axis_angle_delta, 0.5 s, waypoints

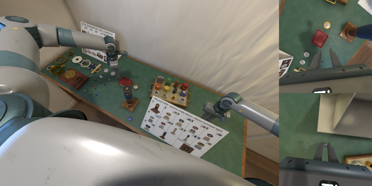R 455 -334 73, -15 3 -99, 20 98 0, 18. L 556 358 178, 0 0 -100, -87 -50 0, 35. Base. Camera 117 22 813, 47 17 -87, 34 -94 0

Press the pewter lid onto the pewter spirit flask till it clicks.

right position: 10.9 16.4 5.6; rotation: 0.03 0.03 -1.00 4.0; gripper: 0.0
left position: 0.1 0.1 -0.1; rotation: -0.97 0.25 0.01 0.1
base: 0.0 0.0 0.0
